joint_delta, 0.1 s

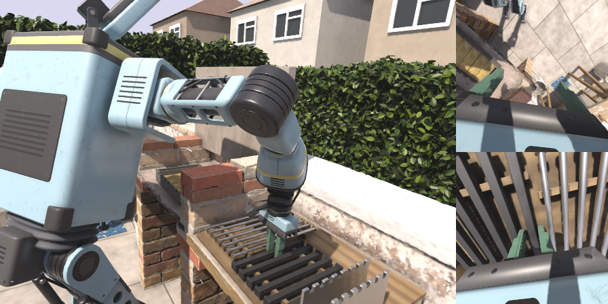R joints 85 115 -114 118 76 -45 41, 149 -565 38, 1 1 -100, 57 82 1, 26. L joints 129 67 -78 124 115 -110 63, 342 308 400, 0 0 -100, 0 100 0, 110. Torso joints 465. Base. Camera -538 -707 506, 89 39 -26, 41 -91 5

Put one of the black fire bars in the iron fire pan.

R500501500501500500501474
